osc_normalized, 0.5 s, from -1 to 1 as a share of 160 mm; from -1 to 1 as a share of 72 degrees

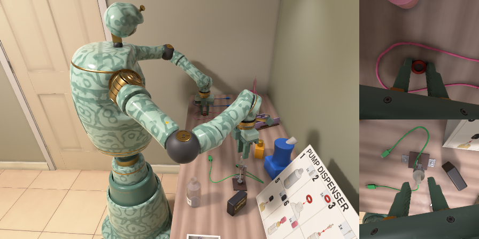R 437 -405 174, 0 -1 -100, 0 -100 1, 30. L 513 193 12, 0 0 -100, 87 -50 0, 25. Base. Camera 49 -1024 755, 20 83 -52, 96 -27 -6

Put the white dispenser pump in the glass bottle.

[-0.005, 0.006, -0.175, 0.000, 0.000, 0.000, 0.45, 0.000, 0.000, 0.000, 0.000, 0.000, 0.000, 0.58, 0.000, 0.000, 0.000]
